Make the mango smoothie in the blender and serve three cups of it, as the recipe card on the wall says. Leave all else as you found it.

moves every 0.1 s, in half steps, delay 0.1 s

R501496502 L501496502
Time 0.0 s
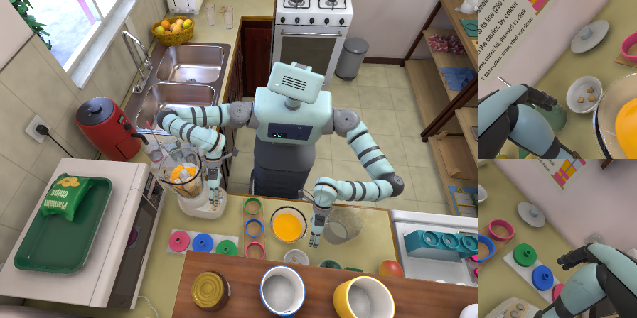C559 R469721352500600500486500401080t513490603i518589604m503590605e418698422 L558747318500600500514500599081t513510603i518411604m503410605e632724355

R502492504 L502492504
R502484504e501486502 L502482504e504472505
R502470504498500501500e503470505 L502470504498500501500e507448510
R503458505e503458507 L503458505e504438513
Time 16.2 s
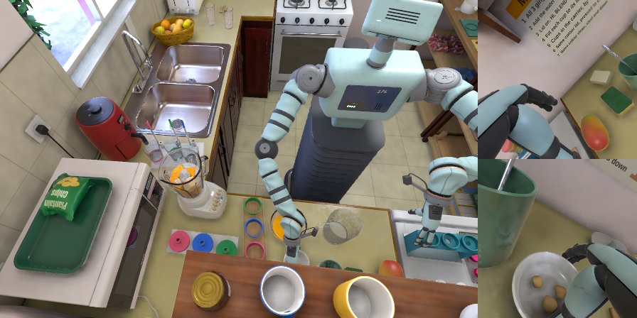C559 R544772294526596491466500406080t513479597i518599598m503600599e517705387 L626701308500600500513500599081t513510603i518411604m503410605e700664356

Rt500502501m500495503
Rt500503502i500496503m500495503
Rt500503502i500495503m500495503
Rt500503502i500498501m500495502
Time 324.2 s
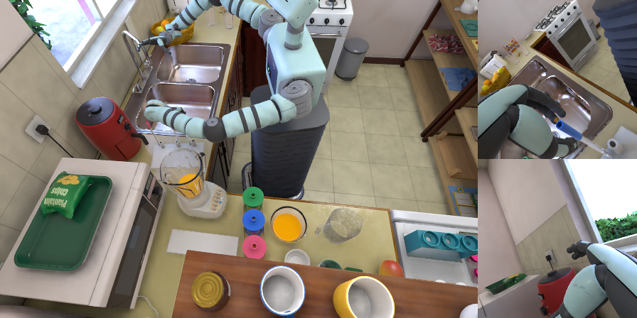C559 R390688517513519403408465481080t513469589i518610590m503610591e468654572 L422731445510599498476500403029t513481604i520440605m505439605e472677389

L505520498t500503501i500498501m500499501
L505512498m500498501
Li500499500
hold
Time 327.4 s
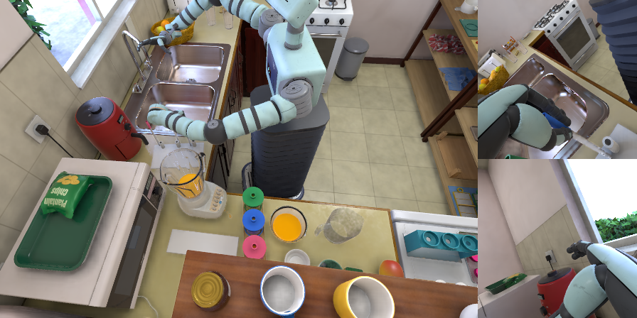C559 R390688518513519403408465481080t513469589i518610590m503610591e468654572 L422736445510599498476500403002t513469604i520456605m505452605e472680389

hold
hold
hold
hold
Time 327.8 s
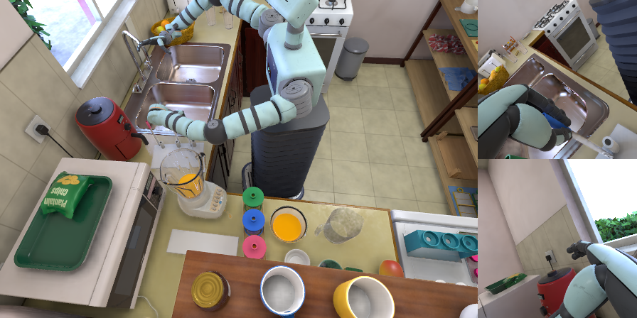C559 R390688518513519403408465481080t513469589i518610590m503610591e468654572 L422736445510599498476500403002t513469604i520456605m505452605e472680389

hold
L504490497
L504480497
L504466497
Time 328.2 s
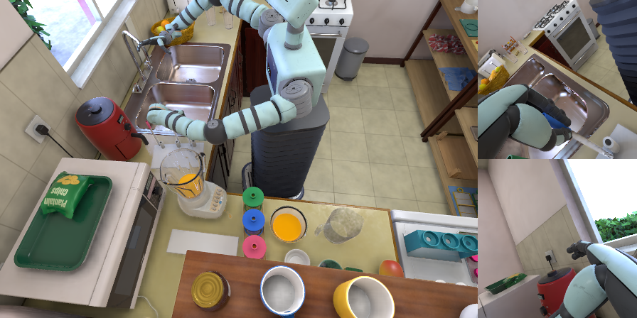C559 R390688518513519403408465481080t513469589i518610590m503610591e468654572 L422735444510599498476500403002t513469604i520456605m505452605e472679389

L504454497
L506448496
L512448493
L523452480500498500500
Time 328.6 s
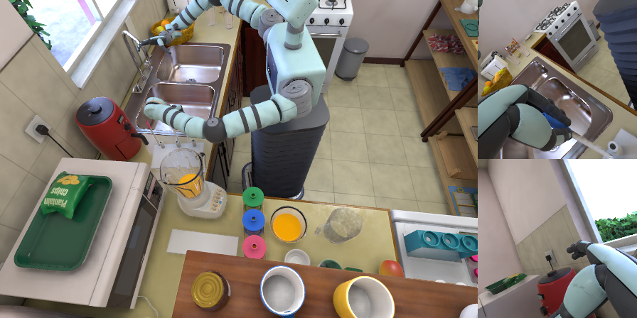C559 R390688518513519403408465481080t513469589i518610590m503610591e468654572 L423725444510599497476500403002t513469604i520456605m505452605e472675387

L537456464
L550458446501496498500
L561460432501496498500
L569464420501496498500
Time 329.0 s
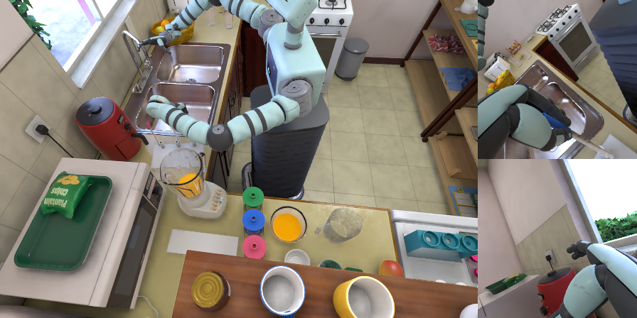C559 R390688518513519403408465481080t513469589i518610590m503610591e468654572 L431716435510599498479500402002t513469604i520456605m505452605e478669375

L573468411501496498500
L573470406501496498500
L571472406499496497500
L570472405499496497500
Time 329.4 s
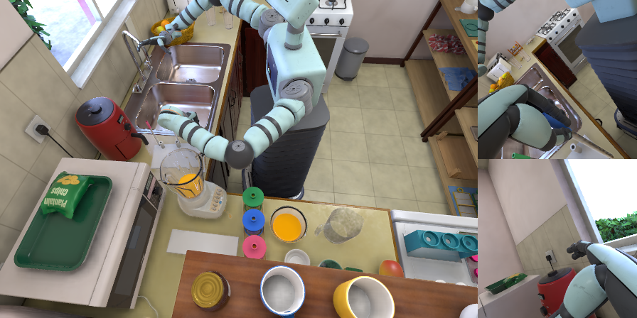C559 R390688517513519403408465481080t513469589i518610590m503610591e468654572 L446709416510600498482500402002t513469604i520456605m505452605e493665356

L571474403501496498500
L571476401501496498500
L571476401499496497500
L570478400499496497500
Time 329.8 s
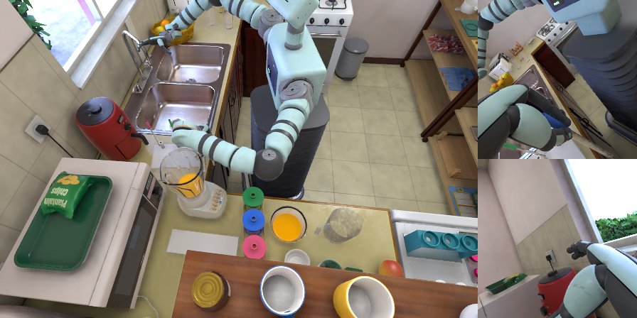C559 R390688517513519403408465481080t513469589i518610590m503610591e468654572 L462704394510600499486500401002t513469604i520456605m505452605e514659343

L569480402500496500500
L567480401498496499500
L568480399499496497500
L568480399499496497500
